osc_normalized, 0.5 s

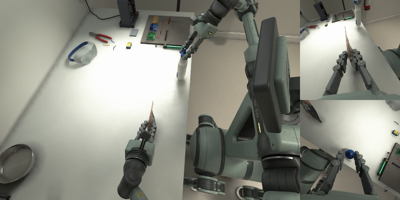R 389 -266 181, 46 18 -87, 36 -93 0, 29. L 494 75 115, -2 -87 -50, -100 2 0, 19. Camera 414 319 705, 14 -52 -84, -98 -18 -5

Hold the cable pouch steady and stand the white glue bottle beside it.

[0.000, -0.001, 0.095, 0.000, 0.000, 0.000, 0.60, 0.000, 0.000, 0.000, 0.002, 0.002, -0.002, 0.71]
